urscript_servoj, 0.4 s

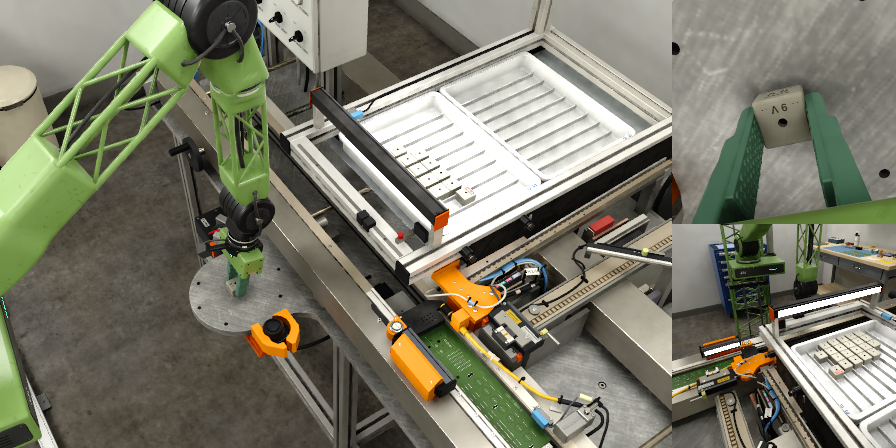R joints -13 56 126 8 10 -1, 620 139 12, -21 -2 -98, -11 99 0, 31. Torso joints 789. Base. Camera 344 -884 1380, 30 59 -74, 89 -45 0
servoj([-0.2337, 0.9717, 2.2047, 0.1433, 0.1739, -0.0168])
rq_move(179)
set_torso([0.789])
set_base([0.000, 0.000, 0.0000])

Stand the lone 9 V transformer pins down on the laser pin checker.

servoj([-0.2337, 0.9617, 2.2082, 0.1392, 0.1796, -0.0127])
rq_move(202)
